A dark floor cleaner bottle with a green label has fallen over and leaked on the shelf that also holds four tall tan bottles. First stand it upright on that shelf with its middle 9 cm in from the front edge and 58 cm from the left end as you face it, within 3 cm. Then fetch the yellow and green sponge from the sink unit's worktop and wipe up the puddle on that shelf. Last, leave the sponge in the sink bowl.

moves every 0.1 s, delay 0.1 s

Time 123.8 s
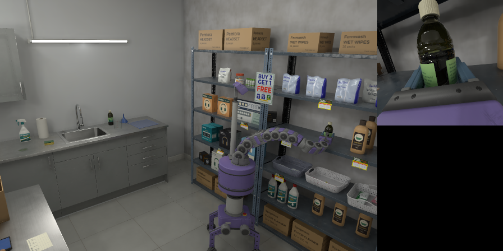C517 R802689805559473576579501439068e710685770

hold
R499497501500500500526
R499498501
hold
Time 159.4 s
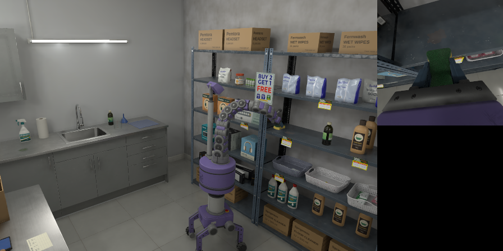C517 R710686850558570542559500419047e619634842

R499499499500500500500
hold
B495501502
B486503504
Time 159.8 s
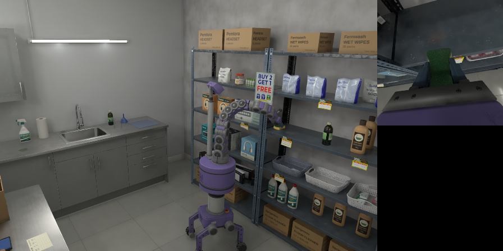C517 R710687850558570543559501419047e618634842

B475505507
B465507510
B456508513
B448509516
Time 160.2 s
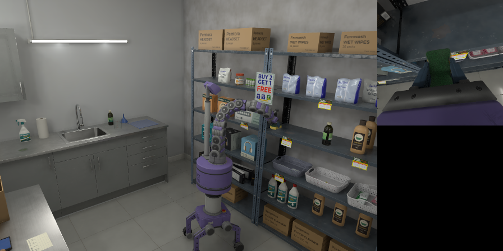C517 R698687852556570544561501421047e603634843

B442510518
B438510519
B435511519
B434511519
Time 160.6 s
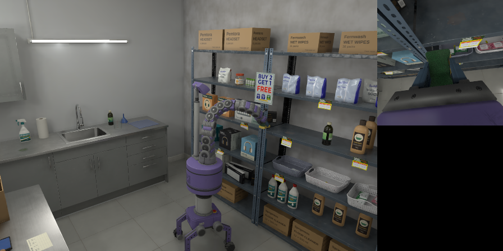C517 R670686857554570547565501424047e576634842

B434512520
B437511519
B441510518
B446510516
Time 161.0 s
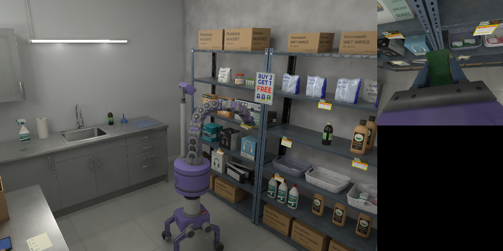C517 R640686860551570550569500428047e547634840

B451509515
B460507512
B469505509
B480504506
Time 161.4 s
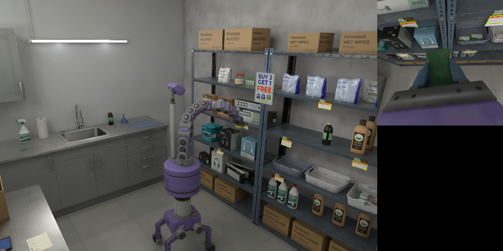C517 R618686862549570552572500431047e529634838

B489502504
B497502503
B502505506
B504510511
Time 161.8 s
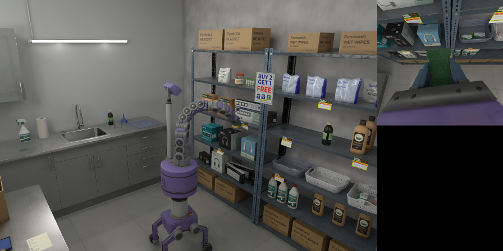C517 R614687862548570553573501432047e526634839

B505516518
B507522524
B508526530
B509531536
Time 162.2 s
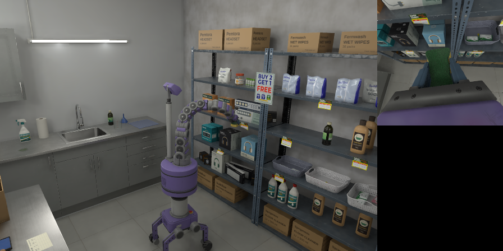C517 R610687878545570556577501437047e522634852

B510535542
B511539547
B512543552
B513547556
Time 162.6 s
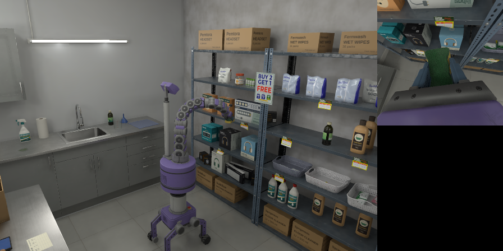C517 R598687912537570561585501447047e513634875

B514552560
B515556565
B515559568
B516562572
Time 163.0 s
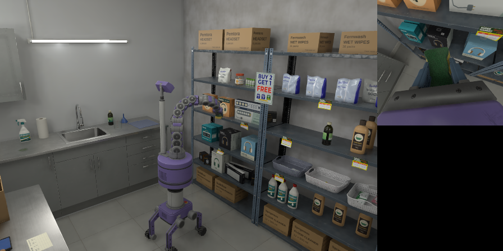C517 R573687957525570567593501464047e496634906

B516564575
B516566578
B517568579
B518570582
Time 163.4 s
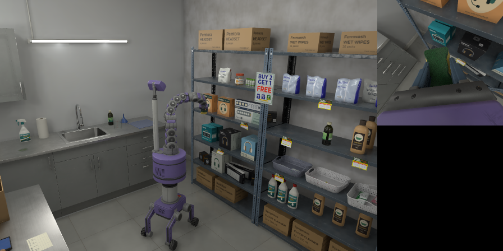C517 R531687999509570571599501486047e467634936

B517571584
B517572584
B518573584
B518573584
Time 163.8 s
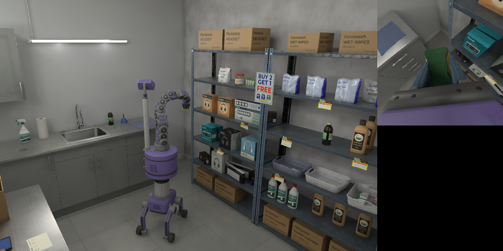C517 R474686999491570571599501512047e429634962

B517572584
B517570582
B517569581
B517568580
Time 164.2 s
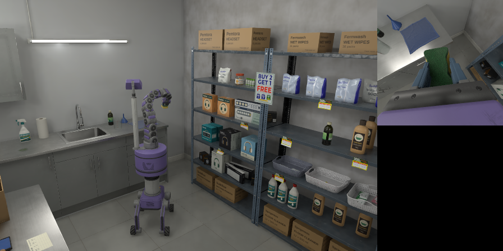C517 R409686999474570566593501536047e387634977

B516567578
B516564575
B515561572
B515558568
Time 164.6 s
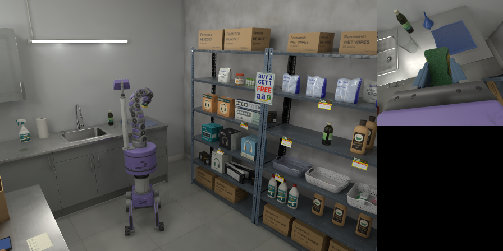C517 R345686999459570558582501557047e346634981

B514555564
B514552561
B513548556
B512544552
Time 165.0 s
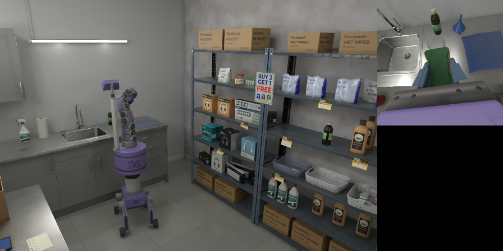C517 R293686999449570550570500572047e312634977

B511539547
B510534541
B509530536
B507526530
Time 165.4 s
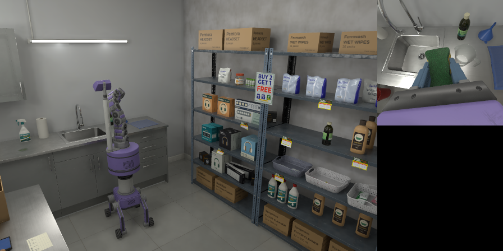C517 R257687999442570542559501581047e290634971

B506521524
B505516518
B503510513
B501505506
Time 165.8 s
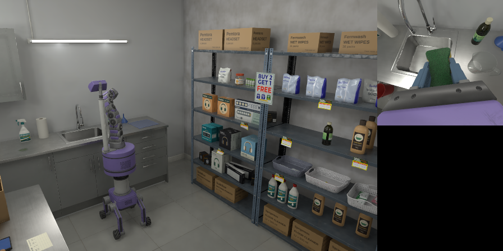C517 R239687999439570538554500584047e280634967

hold
hold
hold
hold
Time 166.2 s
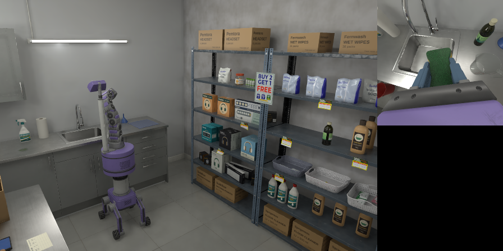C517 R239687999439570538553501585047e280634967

hold
hold
hold
R501499499
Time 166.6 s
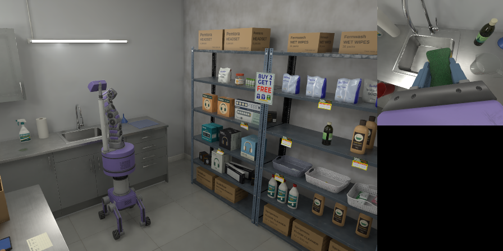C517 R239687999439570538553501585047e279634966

R503504500500499500500
R504511501
R503522502500497500500
R500532503500496500500
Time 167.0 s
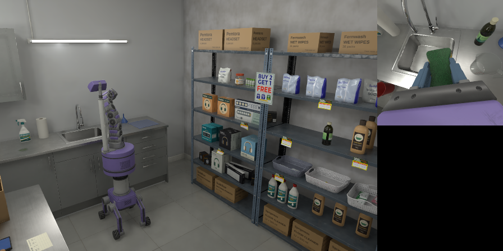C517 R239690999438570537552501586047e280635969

R494541504500496500500
R486545503501496500500
R479546500501496499500
R474543500500496499500
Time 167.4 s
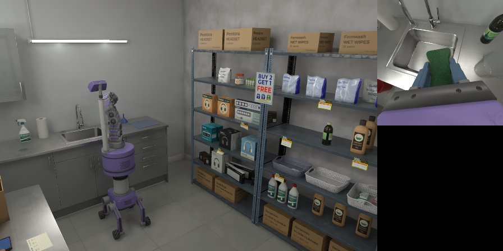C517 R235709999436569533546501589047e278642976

R470541500500497500500
R468540500501498500500e484519519
R466538498500497500500
R464537499
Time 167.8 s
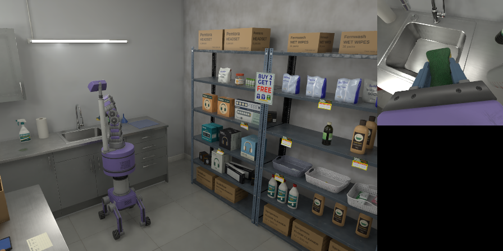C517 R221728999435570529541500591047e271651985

R463535499501498500500
R462535498501498500500
R463534499
R465537501500499500500
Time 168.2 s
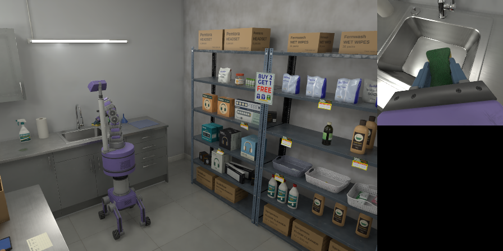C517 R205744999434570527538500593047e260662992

R468538503
R472541506501499501500
R475542508501500501500e483536526
R476544509e484538525
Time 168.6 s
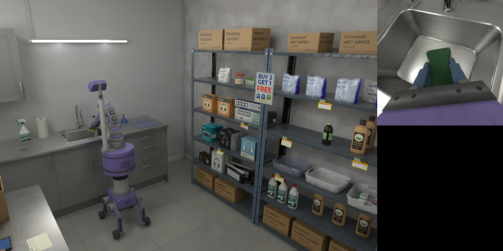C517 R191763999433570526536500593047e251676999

R476542510
R475542511
R474541511
R472539513
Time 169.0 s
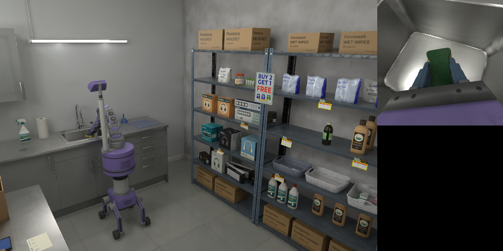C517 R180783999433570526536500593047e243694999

R472539513
R471537512
R474533510
R480528510
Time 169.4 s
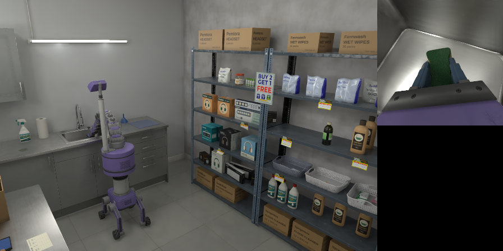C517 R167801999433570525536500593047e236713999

R487520507
R493513504
R497506503
R500502502
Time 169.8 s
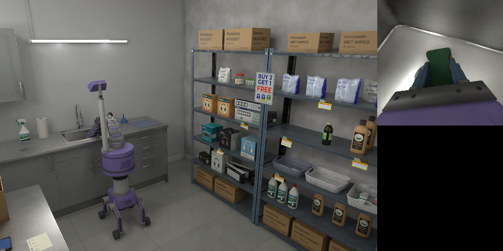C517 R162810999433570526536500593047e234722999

hold
R501500500
hold
hold
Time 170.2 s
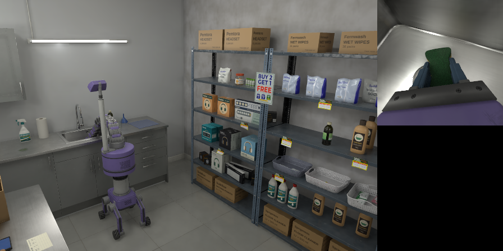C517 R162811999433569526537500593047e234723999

R501499499
hold
hold
hold
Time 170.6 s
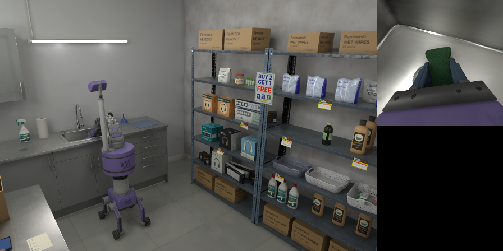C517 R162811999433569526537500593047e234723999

R501499500500500500540
R501499500500500500540
R501498500500500500540
hold
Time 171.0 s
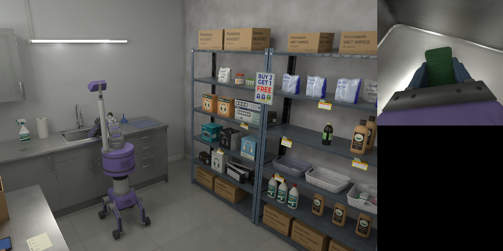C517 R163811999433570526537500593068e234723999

hold
hold
hold
hold
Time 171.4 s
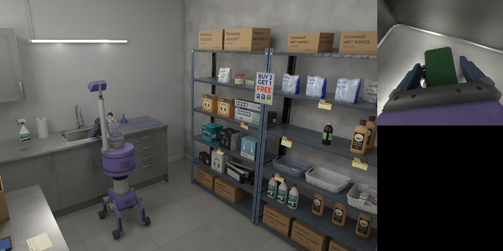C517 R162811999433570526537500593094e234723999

hold
R502495499
R503491499
R506483498
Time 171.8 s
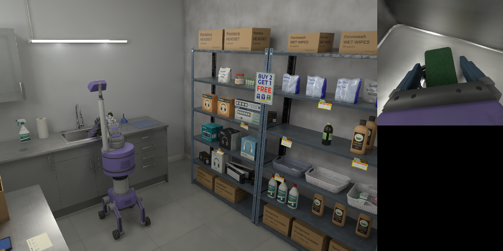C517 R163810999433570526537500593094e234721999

R509474497
R514466494
R519464491
R525461490
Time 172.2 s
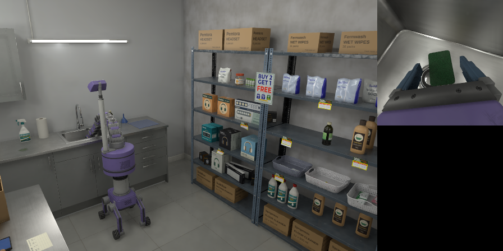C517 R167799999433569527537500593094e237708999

R529462488
R531461486
R531461486
R529460488
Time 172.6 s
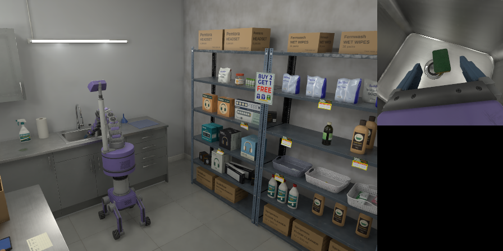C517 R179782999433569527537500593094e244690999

R527459488
R524455490e519463484
R524456491e519464483
R520459492e516469483
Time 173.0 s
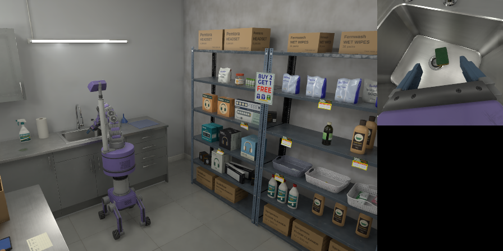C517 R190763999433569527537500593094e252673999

R517463493500500500500
R513473494
R509482496
R505491498
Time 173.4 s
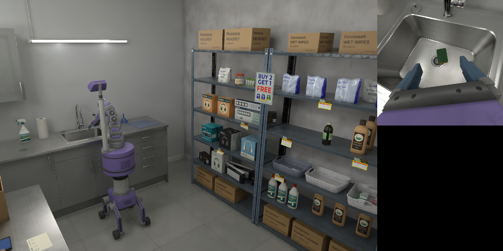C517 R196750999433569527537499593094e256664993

hold
hold
hold
hold
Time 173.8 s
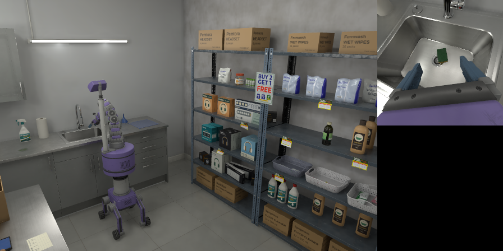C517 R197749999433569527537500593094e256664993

hold
hold
hold
hold
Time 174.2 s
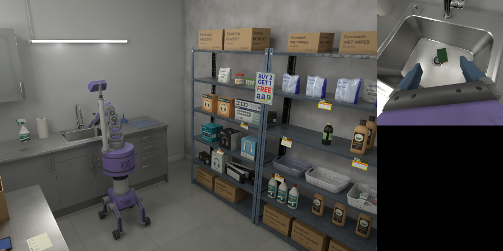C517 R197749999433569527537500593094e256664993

hold
hold
hold
hold
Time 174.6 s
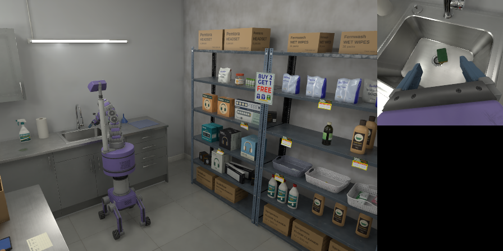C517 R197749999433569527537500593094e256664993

hold
hold
hold
hold
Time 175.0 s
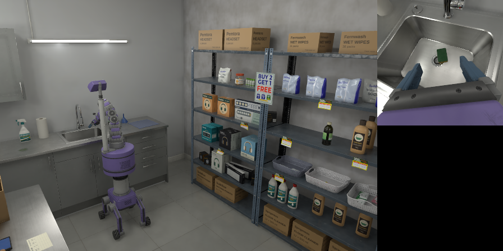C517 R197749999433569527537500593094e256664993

done
